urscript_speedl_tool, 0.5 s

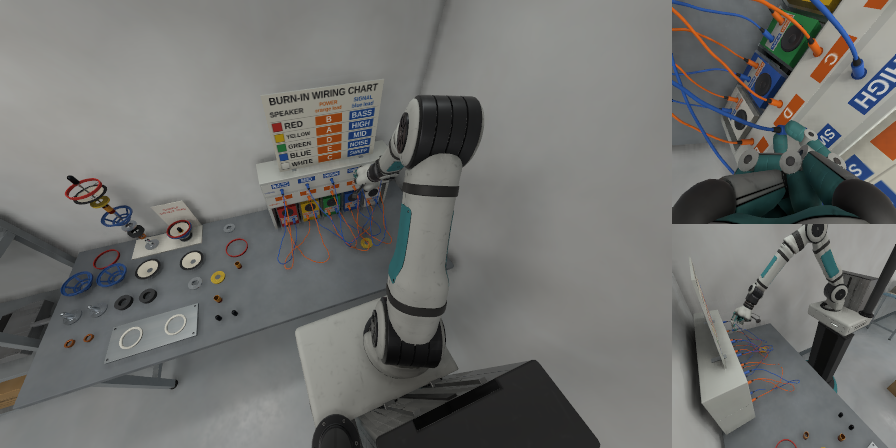R 100 669 735, -28 78 56, 6 -57 82, 29, tips 0 45 54, -14 7 63, 10 1 140, -11 7 141, 15 1 67. Base. Camera 919, 0 80 61, 100 0 0

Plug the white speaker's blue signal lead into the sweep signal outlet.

speedl(in_tool([0.003, 0.020, 0.010, 0.08, -0.01, 0.23]), a=5)
rq_move(232)
set_thumb([0.000, 0.000, 0.000])
set_index([0.000, 0.000, 0.000])
set_middle([0.000, 0.000, 0.000])
set_ring([0.000, 0.000, 0.000])
set_little([0.000, 0.000, 0.000])
set_base([0.000, 0.000, 0.000])
